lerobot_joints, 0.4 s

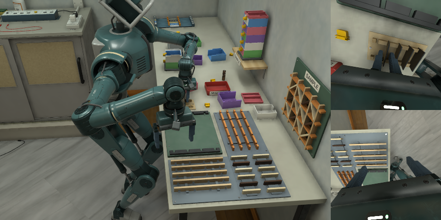R joints 108 90 -86 104 -84 111 -101, 343 -488 246, 0 0 -100, -90 -43 -1, 110. L joints 68 32 -87 124 69 -93 15, 316 76 35, 0 0 -100, -97 -24 0, 19. Torso joints 361. Base. Camera 456 -1285 960, -14 80 -59, 99 17 -1
{"right_j1.pos": 108.2, "right_j2.pos": 90.2, "right_j3.pos": -86.2, "right_j4.pos": 103.6, "right_j5.pos": -84.5, "right_j6.pos": 111.0, "right_j7.pos": -100.9, "right_grip.pos": 100, "left_j1.pos": 67.8, "left_j2.pos": 31.9, "left_j3.pos": -87.0, "left_j4.pos": 124.1, "left_j5.pos": 69.5, "left_j6.pos": -93.2, "left_j7.pos": 15.2, "left_grip.pos": 17, "t1.pos": 361.1, "forward.pos": 0.0, "left.pos": 0.0, "turn_left.pos": 0.0}

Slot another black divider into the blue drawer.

{"right_j1.pos": 108.2, "right_j2.pos": 90.2, "right_j3.pos": -86.2, "right_j4.pos": 103.6, "right_j5.pos": -84.5, "right_j6.pos": 111.0, "right_j7.pos": -100.9, "right_grip.pos": 100, "left_j1.pos": 67.5, "left_j2.pos": 32.1, "left_j3.pos": -86.9, "left_j4.pos": 123.8, "left_j5.pos": 69.6, "left_j6.pos": -92.8, "left_j7.pos": 14.7, "left_grip.pos": 0, "t1.pos": 361.1, "forward.pos": -0.1, "left.pos": 0.0, "turn_left.pos": 0.0}
